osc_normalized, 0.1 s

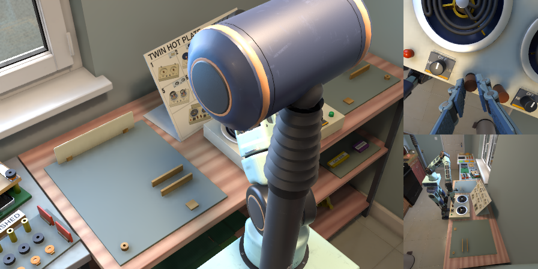R 346 -414 103, 0 0 -100, 59 -81 0, 22. Base. Camera -345 502 1085, 58 -47 -67, -64 -77 -1

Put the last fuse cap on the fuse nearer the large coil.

[0.001, 0.000, -0.002, 0.002, 0.001, -0.333, 0.99, 0.000, 0.000, 0.000]
